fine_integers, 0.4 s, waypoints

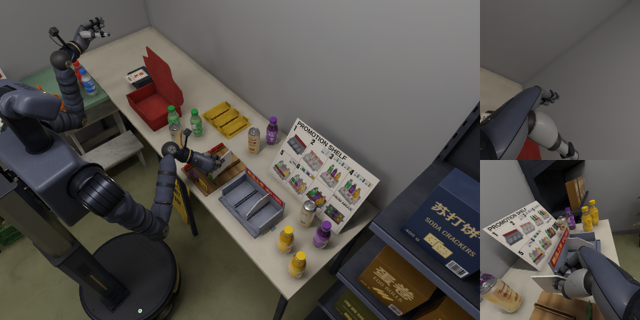R 543 -268 151, 80 -16 -58, -19 -98 1, 0, tips 15 41 124, 17 54 125, 6 45 63, -10 42 56, -22 42 51. L 546 331 544, 92 -40 5, -40 -92 -1, 96, tips 15 12 123, 21 -106 124, 4 -106 125, -13 -107 122, -28 -104 102. Base. Camera -70 -867 1272, 47 38 -80, 62 -78 -1
54303,-26810,15091,26992,-2537,13959,0,1510,4070,12398,1696,5363,12534,647,4529,6276,-1041,4240,5590,-2209,4190,5095,54646,33095,54359,19424,-4124,20446,9600,1503,1196,12309,2111,-10565,12424,399,-10618,12530,-1256,-10691,12154,-2815,-10437,10222,0,0,0

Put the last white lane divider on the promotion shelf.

45926,-37425,17216,26871,-3322,13947,0,1622,5091,12033,1848,4290,12130,647,4491,6284,-1070,4265,5568,-2172,4195,5075,54652,33105,54340,19427,-4108,20445,9600,1501,1195,12310,2112,-10562,12425,399,-10616,12531,-1257,-10692,12153,-2815,-10436,10223,0,0,4
